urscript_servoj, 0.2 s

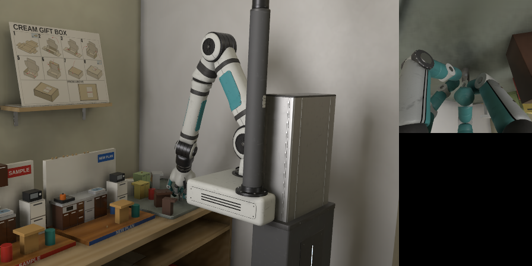R joints 4 24 139 64 -17 -69, 490 -97 33, 38 -29 -88, 92 4 39, 28, tips 0 -23 133, -13 4 121, 13 18 147, 12 -17 93, -18 -6 147. Torso joints 636. Base. Camera -687 1110 534, 66 -74 -14, -74 -67 3
servoj([0.0708, 0.4211, 2.4274, 1.1154, -0.3003, -1.2061])
rq_move(210)
set_thumb([0.000, -0.023, 0.133])
set_index([-0.013, 0.004, 0.121])
set_middle([0.013, 0.018, 0.147])
set_ring([0.012, -0.017, 0.093])
set_little([-0.018, -0.006, 0.147])
set_torso([0.636])
set_base([0.000, 0.000, 0.0000])

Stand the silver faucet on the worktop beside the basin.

servoj([0.0714, 0.4311, 2.4252, 1.0918, -0.3036, -1.1824])
set_index([-0.015, 0.005, 0.119])
set_middle([0.014, 0.019, 0.148])
set_little([-0.018, -0.005, 0.147])
set_base([0.000, 0.000, -0.0001])
